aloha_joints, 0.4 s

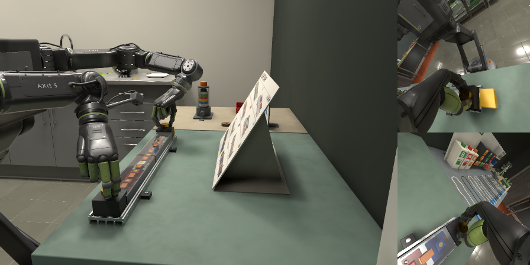R joints 88 50 -94 111 55 -105 120, 484 -288 71, 1 0 -100, 48 -88 1, 21, tips 14 29 124, 24 63 125, 6 66 125, -10 43 56, -22 42 51. L joints 92 38 -101 63 126 -104 -125, 479 259 69, 0 0 -100, 88 48 0, 21, tips 16 -28 124, 24 -65 125, 6 -63 125, -10 -43 56, -22 -41 51. Torso joints 382. Base. Camera 743 -874 368, -12 95 -28, 99 12 0
[1.607, 0.661, -1.768, 1.101, 2.197, -1.810, -2.185, 0.22, 0.016, -0.028, 0.124, 0.024, -0.065, 0.125, 0.006, -0.063, 0.125, -0.010, -0.043, 0.056, -0.022, -0.041, 0.051, 1.536, 0.876, -1.636, 1.943, 0.953, -1.832, 2.090, 0.22, 0.014, 0.029, 0.124, 0.024, 0.063, 0.125, 0.006, 0.066, 0.125, -0.010, 0.043, 0.056, -0.022, 0.042, 0.051, 0.382, 0.000, 0.000, 0.000]

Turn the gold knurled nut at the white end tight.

[1.608, 0.794, -1.754, 1.218, 2.278, -1.594, -1.807, 0.33, 0.016, -0.021, 0.124, 0.024, -0.071, 0.125, 0.006, -0.070, 0.125, -0.010, -0.041, 0.057, -0.021, -0.041, 0.052, 1.586, 1.018, -1.694, 2.057, 0.874, -1.558, 1.701, 0.32, 0.013, 0.022, 0.124, 0.024, 0.069, 0.125, 0.006, 0.072, 0.125, -0.010, 0.042, 0.057, -0.022, 0.041, 0.052, 0.381, 0.000, 0.000, 0.000]
